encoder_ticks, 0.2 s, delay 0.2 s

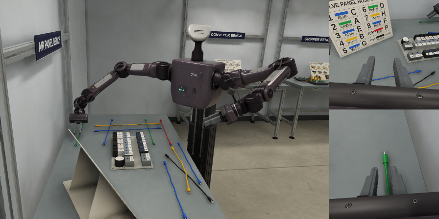R joints 82 78 -125 60 -7 51 -117, 512 -554 66, 54 50 -68, 68 -73 0, 22. L joints 13 113 -27 111 -4 47 -95, 497 309 346, 44 -76 -47, -87 -50 0, 33. Torso joints 769. Base. Camera 1532 790 742, -79 -54 -30, -57 82 5
2986,2932,620,2729,1968,2625,715,22,2194,3338,1746,3305,2007,2581,968,33,769,0,0,2048

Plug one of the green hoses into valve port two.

2906,2879,658,2681,2033,2624,762,22,2193,3337,1748,3305,2006,2581,968,33,769,0,0,2048
